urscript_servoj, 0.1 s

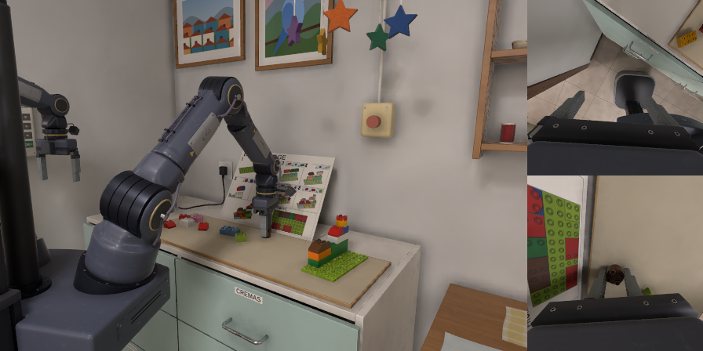R joints 5 42 -22 83 -6 49 82, 515 -378 29, 0 0 -100, -99 16 0, 31. L joints -18 2 -15 111 -21 70 11, 358 260 212, 0 0 -100, 0 -100 0, 110. Torso joints 536. Base. Camera -544 -595 400, 96 21 -17, 21 -98 0
servoj([0.0927, 0.7358, -0.3791, 1.4520, -0.0982, 0.8621, 1.4261]) # right
rq_move(184) # right
servoj([-0.3079, 0.0285, -0.2561, 1.9429, -0.3671, 1.2136, 0.1889]) # left
rq_move(0) # left
set_torso([0.536])
set_base([0.000, 0.000, 0.0000])

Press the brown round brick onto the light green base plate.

servoj([0.0919, 0.7191, -0.3816, 1.4508, -0.1002, 0.8783, 1.4207]) # right
rq_move(255) # right
set_base([0.000, 0.000, 0.0001])
